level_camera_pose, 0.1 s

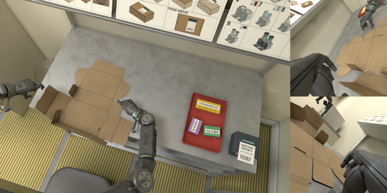R -101 1084 394, -40 84 36, -62 -54 57, 35, tips 13 7 94, 12 72 94, 5 37 62, -8 34 55, -18 33 50. L -500 933 409, 10 98 15, -82 17 -55, 35, tips 12 -7 93, 12 -72 95, 6 -37 63, -8 -34 56, -18 -33 50. Base. Camera 1829, 2 92 39, 100 -2 0
R475771348460584536438446557035t500500500i500500500m500500500r500500500l500500500 L375733352510598515418517445035t500500500i500500500m500500500r500500500l500500500 B500500500

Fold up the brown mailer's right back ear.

R475771349461584537438446557035 L383732349503599511408507460035
